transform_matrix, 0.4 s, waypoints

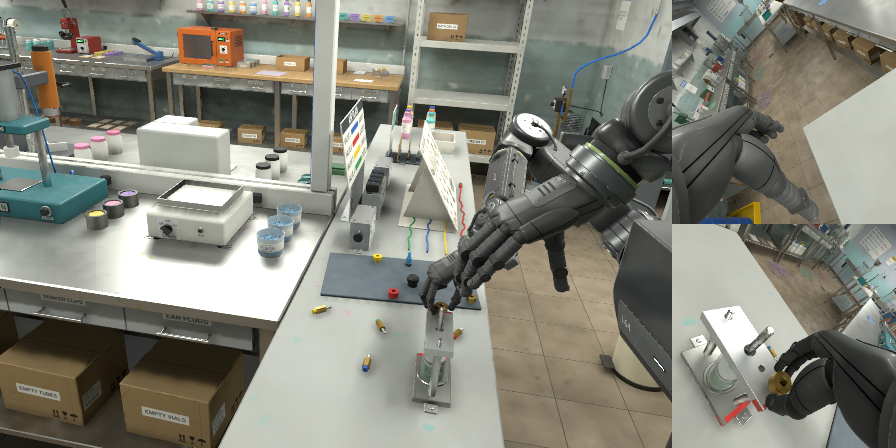R 449 -135 145, -2 -1 -100, 98 20 -2, 26, tips 12 20 104, 20 59 106, 6 59 105, -8 35 48, -18 34 43. L 486 298 455, 0 0 -100, -100 0 0, 81, tips 13 10 103, 18 -89 104, 3 -90 105, -11 -90 102, -24 -88 86. Base. Camera 665 770 719, 0 -91 -41, -100 -3 5
right matrix: -0.198 0.980 -0.017 0.449 0.980 0.198 -0.008 -0.135 -0.004 -0.019 -1.000 0.145; gripper: 0.026; thumb: 0.012 0.020 0.104; index: 0.020 0.059 0.106; middle: 0.006 0.059 0.105; ring: -0.008 0.035 0.048; little: -0.018 0.034 0.043
left matrix: 0.000 -1.000 -0.003 0.486 -1.000 0.000 0.000 0.298 0.000 0.003 -1.000 0.455; gripper: 0.081; thumb: 0.013 0.010 0.103; index: 0.018 -0.089 0.104; middle: 0.003 -0.090 0.105; ring: -0.011 -0.090 0.102; little: -0.024 -0.088 0.086
base: 0.000 0.000 0.000

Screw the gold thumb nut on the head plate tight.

right matrix: -0.916 0.400 -0.003 0.450 0.400 0.916 -0.007 -0.136 0.000 -0.008 -1.000 0.145; thumb: 0.013 0.019 0.104; index: 0.020 0.059 0.105; middle: 0.006 0.058 0.105; ring: -0.008 0.034 0.050; little: -0.018 0.033 0.047
left matrix: 0.000 -1.000 -0.001 0.486 -1.000 0.000 0.000 0.299 0.000 0.001 -1.000 0.455
base: 0.000 -0.001 0.001
